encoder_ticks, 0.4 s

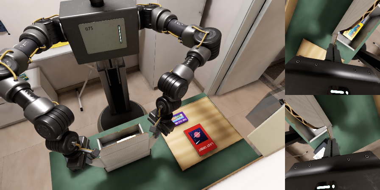R joints 104 17 -120 73 -61 23 -107, 638 -174 1052, 4 13 -99, 97 -24 0, 2. L joints 98 23 -105 87 -63 7 -86, 604 129 1047, 12 -23 -97, -89 -47 0, 2. Torso joints 837. Base. Camera 896 -3 1755, -59 15 -79, 26 96 -2
3235,2238,678,2875,1359,2310,835,2,3164,2306,852,3039,1326,2131,1070,2,837,0,0,2048

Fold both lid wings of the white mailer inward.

3214,2269,772,2982,1296,2182,1237,1,3159,2280,883,3128,1267,2003,1507,2,835,0,0,2048
